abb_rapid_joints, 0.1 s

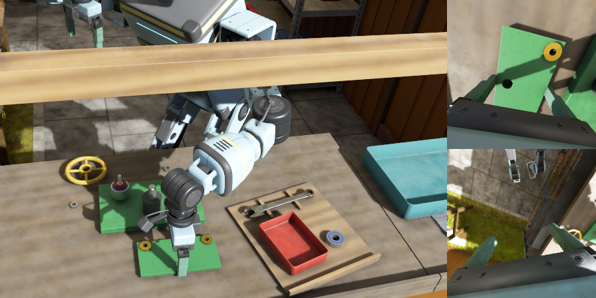R joints 125 28 -59 120 -65 115 -80, 348 -111 1124, 0 0 -100, 0 100 0, 110. L joints 117 54 -96 62 -87 83 -31, 593 494 888, 1 0 -100, -62 -79 0, 99. Torso joints 401. Base. Camera 1189 995 1848, -64 -44 -63, -62 78 10
T_ROB_R: MoveAbsJ [124.7,27.8,-59.0,119.8,-64.9,115.4,-80.4], vmax, fine, tool0;
T_ROB_R: g_MoveTo 110.0;
T_ROB_L: MoveAbsJ [116.8,54.2,-96.5,61.9,-87.1,83.5,-30.6], vmax, fine, tool0;
T_ROB_L: g_MoveTo 98.9;
Set_torso [401.2];
Set_base [0.0,0.0,0.0];

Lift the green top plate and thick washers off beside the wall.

T_ROB_R: MoveAbsJ [124.7,28.0,-59.0,120.0,-64.8,115.3,-80.3], vmax, fine, tool0;
T_ROB_L: MoveAbsJ [116.7,54.5,-96.4,62.5,-87.2,83.4,-30.3], vmax, fine, tool0;
T_ROB_L: g_MoveTo 88.9;
Set_base [-0.1,0.0,0.0];
